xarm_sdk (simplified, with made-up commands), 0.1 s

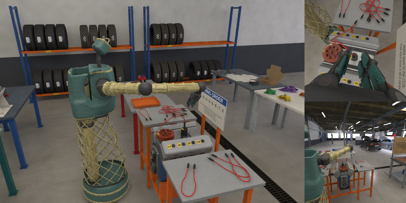R 817 -544 348, -15 49 -86, 98 -4 -20, 28. Base. Camera -33 -2282 1128, 25 90 -37, 96 -27 -1
arm.set_servo_cartesian([816.9, -544.1, 347.8, -167.1, -28.6, 81.6])
arm.set_gripper_position(214)
base.move(0.0, 0.0, 0.0)

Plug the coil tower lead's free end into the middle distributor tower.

arm.set_servo_cartesian([810.3, -520.0, 373.2, -160.8, -27.7, 66.6])
